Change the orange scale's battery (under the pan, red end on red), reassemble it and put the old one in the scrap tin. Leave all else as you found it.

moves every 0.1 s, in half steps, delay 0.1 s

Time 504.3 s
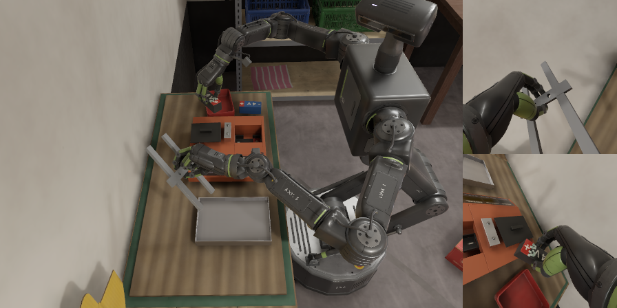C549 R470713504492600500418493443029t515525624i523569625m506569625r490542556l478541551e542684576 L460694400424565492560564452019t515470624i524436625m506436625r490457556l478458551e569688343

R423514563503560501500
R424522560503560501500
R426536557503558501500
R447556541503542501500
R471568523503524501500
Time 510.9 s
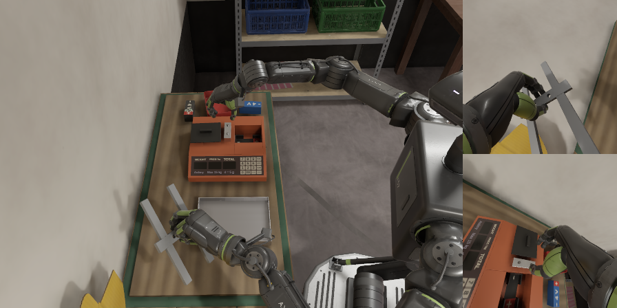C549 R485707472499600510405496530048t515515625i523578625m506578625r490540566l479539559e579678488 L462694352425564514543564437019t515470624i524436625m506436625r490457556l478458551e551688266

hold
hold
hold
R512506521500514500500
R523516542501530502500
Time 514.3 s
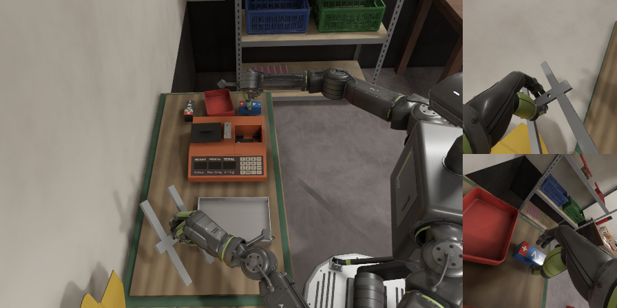C549 R509739526506600507509492599048t515515625i523578625m506578625r490540566l479539559e582690490 L462694352425564514543564437019t515470624i524436625m506436625r490457556l478458551e551688265

hold
hold
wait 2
R504498500t500506500i500495500m500495500
hold
Ri500495500m500495500
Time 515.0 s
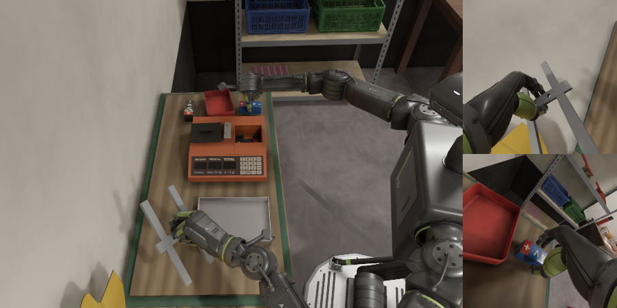C549 R509741526506600507509492599046t515516625i523577625m506577625r490540566l479539559e582690490 L463694351425564514543564437019t515470624i524436625m506436625r490457556l478458551e551688265

Rt500505500i500495500m500495500
Rt500505500i500495500m500495500
Rt500505500i500495500m500495500
Rt501505499i500499500m500498499
Rt501514497i500495499m500494498r500500498l500501498
Rt502522493i499491497m500490496r500500497l501500497
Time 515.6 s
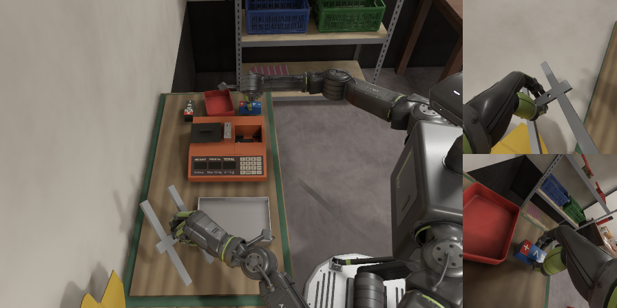C549 R509741526506600507509492599033t515522625i524570626m506570626r490540566l479539559e582690490 L463694352425564514543565437019t515470624i524436625m506436625r490457556l478458551e551688265

Rt502523493i499489497m500489496
Rt502524493i499488497m499487496r500500497l501500497
Rr500500497
R504492498l500500498
R504474498r500500497l500500498
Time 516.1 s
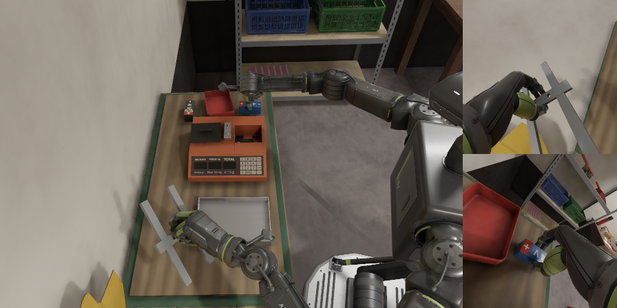C549 R509741526506600507509492599030t515524624i524570625m506570625r490540561l479539555e582690490 L462694352425564514543564437019t515470624i524436625m506436625r490457556l478458551e551688265

R502450499
R501424497501498502500r500501497l500501498
R503408489501494502500
R509408463503474501500
R516422434504454500500r500501499l500501499 Lt500481494i499509497m500510496
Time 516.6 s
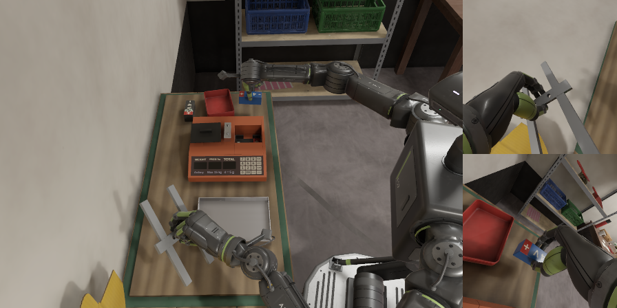C549 R509725525505600508505492600030t515524624i524570625m506570626r490541558l479540552e583685492 L462694352425564514543564437019t515470624i524436625m506436625r490457556l478458551e551688265

R518450417504442500500
R520472412504436500500e554494532
R519488410504434500500r499501499l500501499e555496529
R519492410503436501500e544496522
R518496408502436499500e539502517
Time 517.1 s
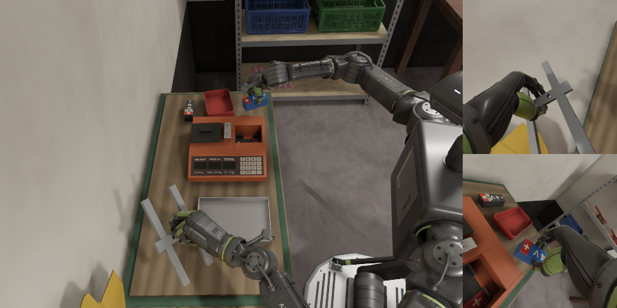C549 R514716503498599515452486586030t515524624i524570625m506570626r490542557l478541551e598682501 L463694352425564514543565437019t514470624i524437625m506436625r490457556l478458551e551688265

R516490409503434501500e538500516
R517492411504434500500e535502513
R518492412504436500500e532500512
R517492411503436501500e525498509 Lt502481494
R518492412502436504500e524498507
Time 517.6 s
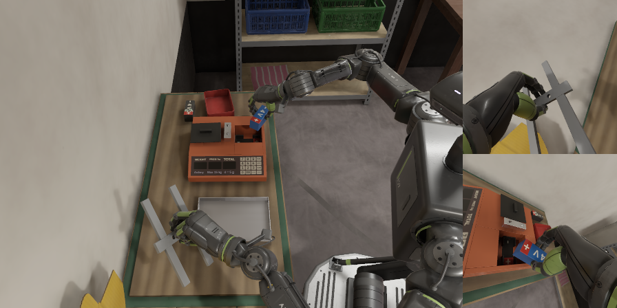C549 R518714479489598516412483544030t515524624i524570625m506570626r490542556l478542551e608682505 L463694352425564514543565437019t514470624i524437625m506436625r490457556l478458551e551688265

R518490412502436504500e522498506
R518492412502436504500e516500505
R518492412500434504500e514500504
R519492414497434504500e508502502
R517490415498436505500
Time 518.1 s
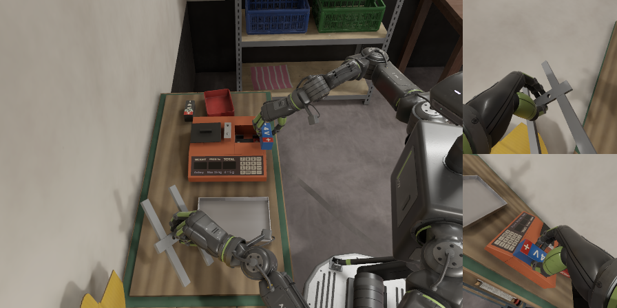C549 R522713455478597508403480485030t515524624i524570625m506570626r490542556l478542551e613682506 L462695352425564514543564437019t514470624i524437625m506436625r490457556l478458551e551688265

R516492413498436505500
R516490413498436505500
R517492415498436505500
R516492416498436505500 Lt503481494
R516492416497436504500e455502484
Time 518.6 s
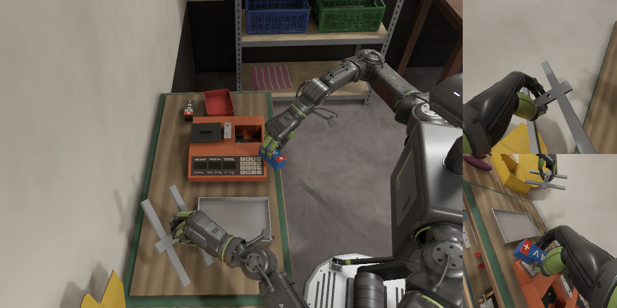C549 R526712432473596494429476434030t515524624i524570625m506570626r490542556l478542551e610683505 L462694351425564514543564437019t514470624i524437625m506436625r490457556l478458551e551689265

R515490419498438505500
R514492426498442505500
R514494438499452503500
R511492453499464503500
R508494473499480503500
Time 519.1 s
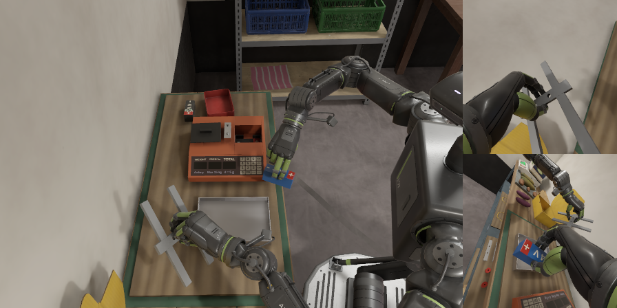C549 R529710412477595480471474408030t515524624i524570625m506570626r490542556l478542551e596685500 L462695351425564514543564437019t515470624i524437625m506437625r490457556l478458551e551688265

hold
hold
hold
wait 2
R502498504
hold
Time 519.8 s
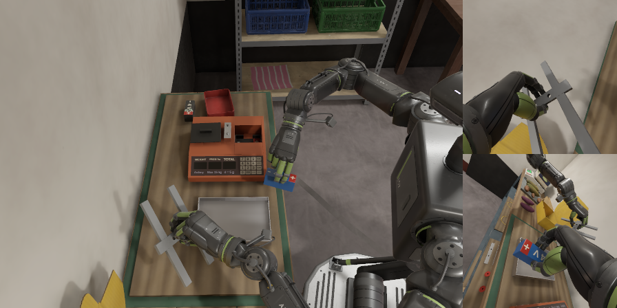C549 R529710410477595479476473407030t515524624i524570625m506570626r490542556l478542551e594686498 L462694351425564514543565437019t515470624i524437625m506437625r490457556l478458551e551688265

hold
hold
B501498501
B503491504
B505481508
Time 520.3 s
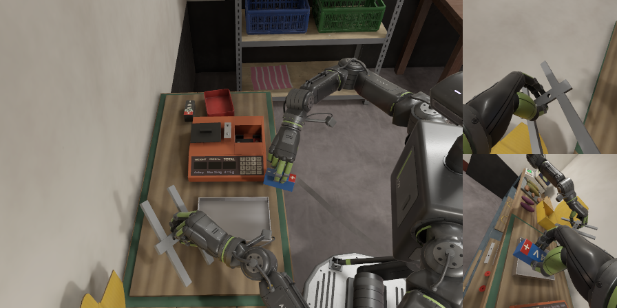C549 R529711410477595479476473407030t515524624i524570625m506570626r490542556l478542551e594686498 L462694351425564514543565437019t515470624i524437625m506437625r490457556l478458551e551688266

B508471512
B511462516
B514454520
B516447523
B518442525
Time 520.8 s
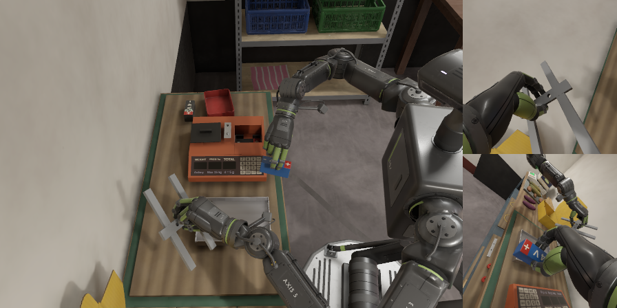C549 R526711425478595477481473406030t515524624i524570625m506570626r490542556l478542551e587686514 L463694362424564510547565440019t515470624i524437625m506437625r490457556l478458551e555688279

Rt500524493i498488497m500488495r500501499 B520438527
B521435528
R503496501 B521434529
B520435528
B520437528
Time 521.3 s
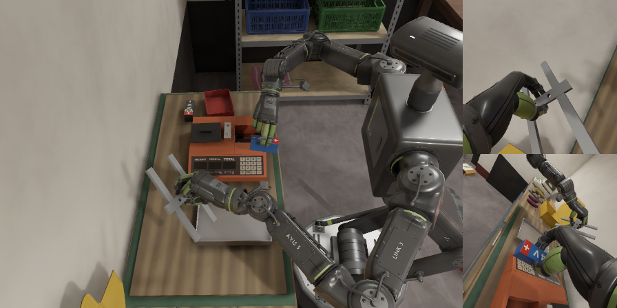C549 R519711449481595475491473404030t514524624i523569625m506570625r490543556l478542551e570686544 L462694381424564502553564445019t515470624i524437625m506437625r490457556l478458551e563688307

B519440526
B517445524
B515451521
B513458518
B510466515
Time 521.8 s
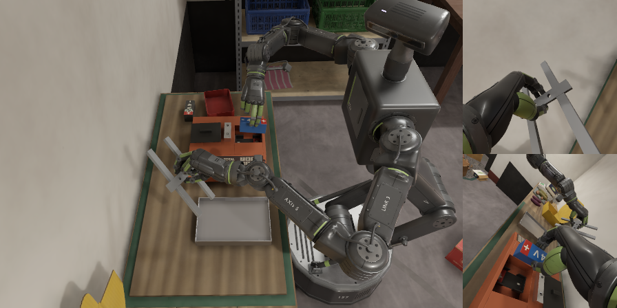C549 R510711471483595473500473404030t514524624i523569625m506570625r490543556l478542551e552686570 L460694398424564495558564450019t515470624i524437625m506437625r490457556l478458551e567688334

Rt503524493 B507476511
B504486506
hold
hold
hold
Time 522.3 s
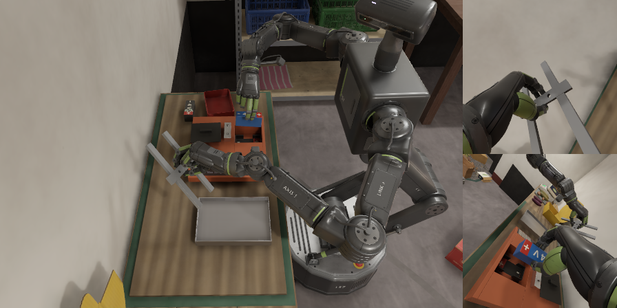C549 R507711477484595473502473404030t515524625i523569625m506569625r490543556l478542551e545686579 L459694402424564493559564451019t515470624i524437625m506437625r490457556l478458551e568688343

hold
hold
hold
hold
hold
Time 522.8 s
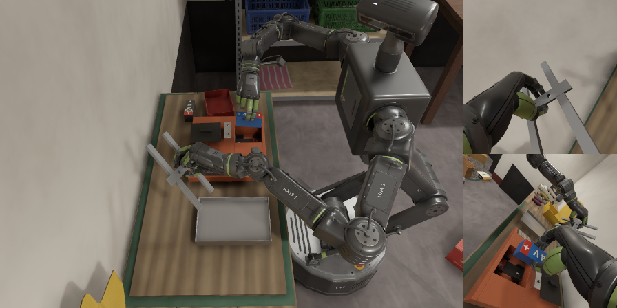C549 R507711476484595473502473404030t515524625i523569625m506569625r490543556l478542551e545686579 L459694402424564493559564451019t515470624i524437625m506437625r490457556l478458551e568688343

R501514502
R500532504503498501500
R500542504
R502538504501498502500
R504522503
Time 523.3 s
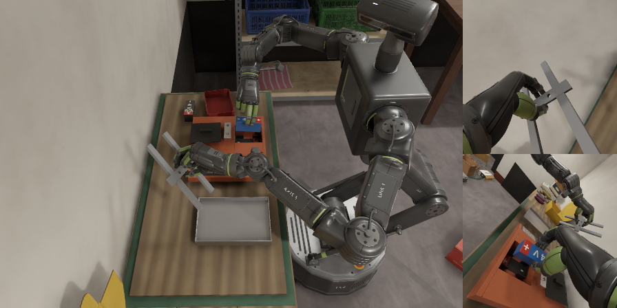C549 R507718477484595474503474403030t515524625i523569625m506569625r490543556l478542551e546689579 L459694402424564493559565451019t515470624i524437625m506437625r490457556l478458551e568688343

hold
hold
R501496502
hold
hold
hold
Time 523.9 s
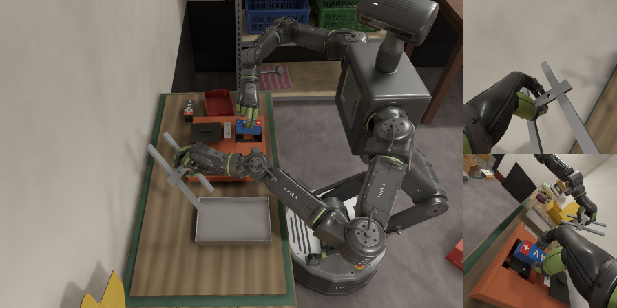C549 R507720477484595474504475403030t515524625i523569625m506569625r490543556l478542551e546691579 L459694402424564493559565451019t515470624i524437625m506437625r490457556l478458551e568688343

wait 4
R503494501
hold
hold
R503496501
hold
R503500501
R502512499
R502524499
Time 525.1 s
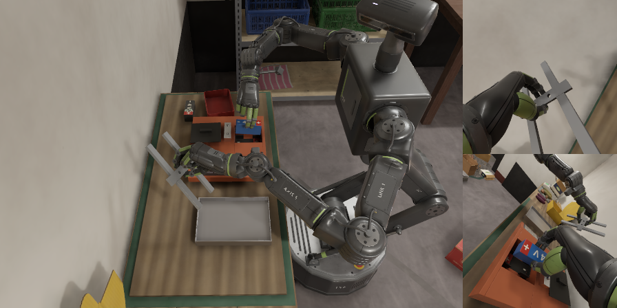C549 R507721477484595474504475403030t515524625i523569625m506569625r490543556l478542551e546691579 L459694402424564493559565451019t515470624i524437625m506437625r490457556l478458551e568688343

R502528499500502500500
R503526501
R503520501
R501514502
R504510503
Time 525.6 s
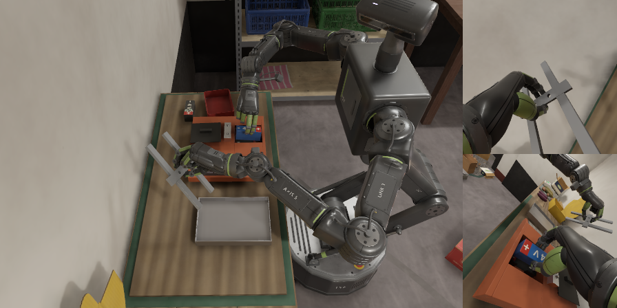C549 R507728476484595474503475403030t515524625i523569625m506569625r490543556l478542551e547694579 L459694402424564493559565451019t515470624i524437625m506437625r490457556l478458551e568688343

R504506503
R505500502500500500500
R507498501500500496500
R503500501499500487500
R495502503499500482500
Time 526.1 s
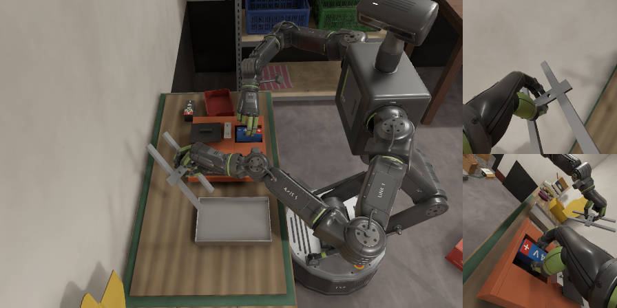C549 R508730476486596474502475403030t515524625i523569625m506569625r490543556l478542551e547695579 L459694402424564493559565451019t515470624i524437625m506437625r490457556l478458551e568688343

R495502503499498487500
R498500505t501524493
R501498506503500501500
R501498506505502502500e494486497
R501500497513500499500
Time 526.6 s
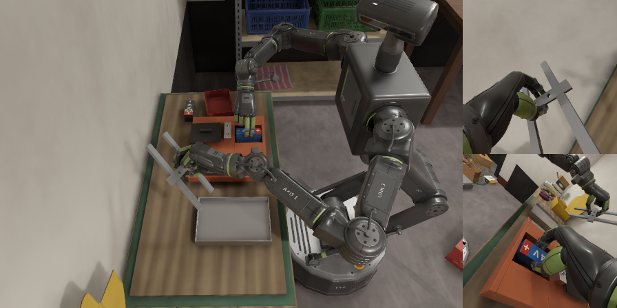C549 R507731477493597476501476403030t515524625i523569625m506569625r490543556l478542551e546696577 L459694402424564493559565451019t515470624i524437625m506437625r490457556l478458551e568688343

R501502490522500499500
R502506487525500500500
R501506490520500503500
R501506493510500501500
R501508497
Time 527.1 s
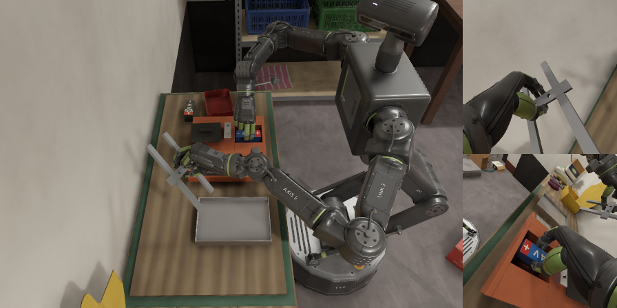C549 R507733475493599493501493400030t515524625i523569625m506569625r490543556l478542551e540691572 L459694402424564493559565451019t515470624i524437625m506437625r490457556l478458551e568688343

R502510499500500500500
R503514501
R503514501
R503514501
hold
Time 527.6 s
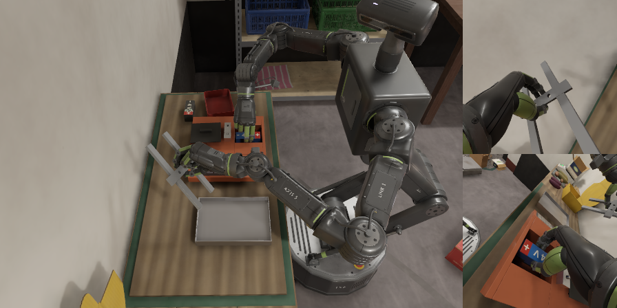C549 R506735475493600493501493400030t515524625i523569625m506569625r490543556l478542551e539692571 L459694402424564493559565451019t515470624i524437625m506437625r490457556l478458551e568688343

Lt501480494i499507498
hold
hold
R504510503
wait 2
R504508503t500512498i500494499m500494499
R504504503t500499500i500499500m500499500
R504498503t500498500i500502500m500502500
R505488504t500498500i500502500
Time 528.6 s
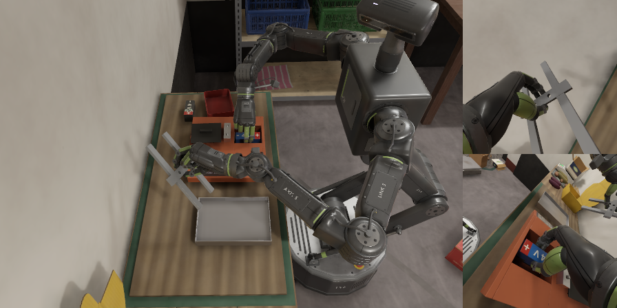C549 R506735475493599493501493400032t514523625i523570625m506569625r490543556l478542551e539692571 L459694402424564493559565451019t515470624i524436625m506437625r490457556l478458551e568688343

R504472503
R501454502
R496438502r500499502l500499501
R483430502502500499500r500498506l501497503e486464487
R447438499502498499500m500501500r500499504l500499504e476462472
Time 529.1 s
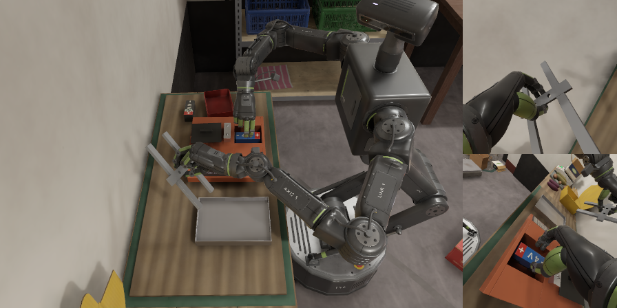C549 R506726475493600493501493400035t514521625i523572625m506571625r490543556l478542551e538688571 L460694402424564493559565451019t515470624i524436625m506437625r490457556l478458551e568688343

R413458500504496500500r500497504l500499503e468478454
R395480501504496500500r500499505l500501504e462490439
R393492500504496500500t501501499l501499505
R404500500504498500500
R416498501503498501500r500500502
